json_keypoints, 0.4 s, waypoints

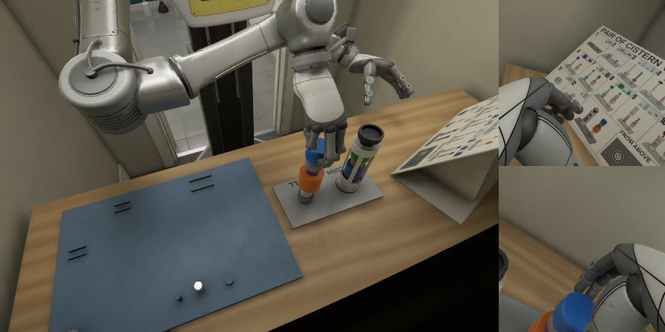R 559 41 213, 0 0 -100, 99 -10 0, 52, tips 13 17 134, 26 85 136, 7 85 135, -11 44 67. L 399 362 133, 89 -6 -46, -7 -100 0, 104, tips 9 10 133, 25 -112 135, 6 -113 135, -11 -113 131. Base. Camera 845 -191 600, -59 18 -79, 33 94 -3
{"right": {"points": [558.7, 41.7, 332.8, 522.8, 45.0, 212.8, 594.7, 37.7, 212.8], "thumb": [13.0, 16.7, 134.0], "index": [25.5, 85.2, 135.9], "middle": [6.7, 85.1, 135.4], "ring": [-10.6, 43.6, 67.5]}, "left": {"points": [292.7, 369.2, 187.6, 394.8, 300.2, 132.6, 403.5, 423.6, 132.8], "thumb": [8.8, 10.0, 133.1], "index": [24.9, -112.4, 134.9], "middle": [6.5, -112.6, 135.3], "ring": [-11.4, -113.2, 131.3]}, "base": [0.0, 0.0, 0.000]}

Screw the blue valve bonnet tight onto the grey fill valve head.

{"right": {"points": [559.4, 42.2, 333.4, 526.7, 26.1, 213.6, 590.9, 57.5, 213.2], "thumb": [12.6, 16.0, 134.1], "index": [26.0, 85.1, 135.9], "middle": [6.6, 85.5, 135.4], "ring": [-11.3, 43.8, 70.4]}, "left": {"points": [292.8, 369.4, 187.6, 394.8, 300.3, 132.5, 403.5, 423.7, 132.7], "index": [24.9, -112.5, 134.8]}, "base": [0.0, -0.1, 0.000]}
